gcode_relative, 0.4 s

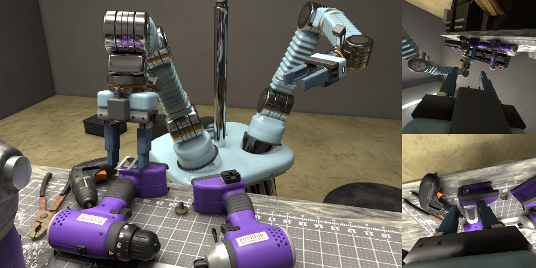R 490 -532 76, 15 -14 -98, 69 72 0, 50. L 445 -82 150, 4 -98 -21, 100 4 0, 50. Camera 1037 -686 366, -80 45 -40, 49 87 -1

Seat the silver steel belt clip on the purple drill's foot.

T1 G91 G1 X-9.3 Y-0.8 Z24.7 A0.7 B0.6 C-5.3 S59.6
